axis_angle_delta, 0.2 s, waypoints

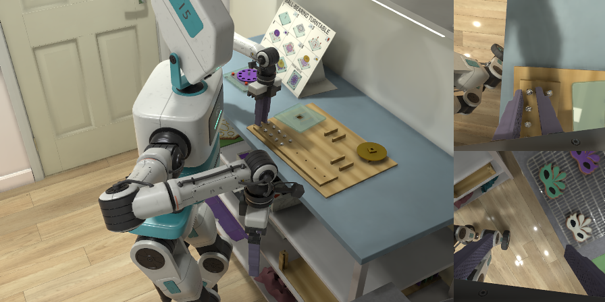R 324 -392 197, 0 0 -100, 0 -100 0, 128. L 232 374 49, -7 -5 -100, 60 80 -8, 23. Base. Camera 428 -1289 1194, -15 78 -61, 98 18 -2

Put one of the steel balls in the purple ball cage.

right position: 0.0 0.0 0.0
left position: 0.0 0.1 -0.9
base: 0.0 0.0 0.0
